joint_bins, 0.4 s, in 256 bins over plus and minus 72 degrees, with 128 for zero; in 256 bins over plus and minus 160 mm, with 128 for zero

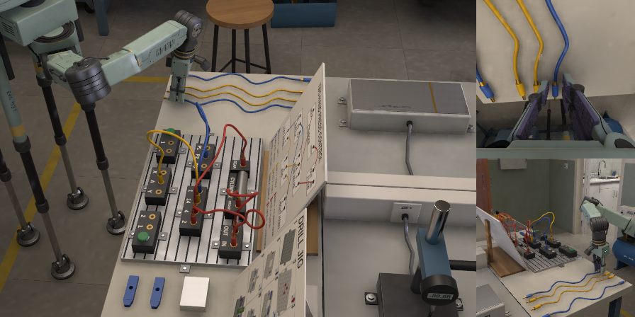R joints 27 110 -81 120 -60 94 63, 515 206 28, -13 -13 -98, 52 -85 4, 24. Torso joints 575. Base. Camera 1672 -865 1199, -48 56 -68, 77 64 -2

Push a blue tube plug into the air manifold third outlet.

128 127 126 128 127 127 128 51 128 128 128 128
